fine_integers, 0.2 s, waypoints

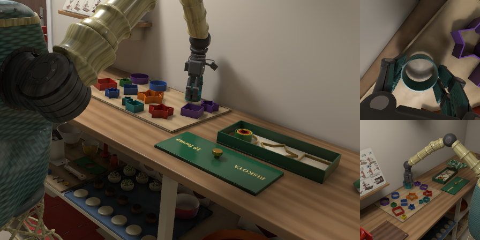R 869 -216 44, 0 0 -100, -98 -22 0, 67. Base. Camera -545 -835 533, 84 40 -37, 46 -88 9
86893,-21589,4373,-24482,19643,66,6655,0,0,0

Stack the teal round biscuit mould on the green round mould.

86725,-21658,7173,-24500,19653,35,6349,20,2,1
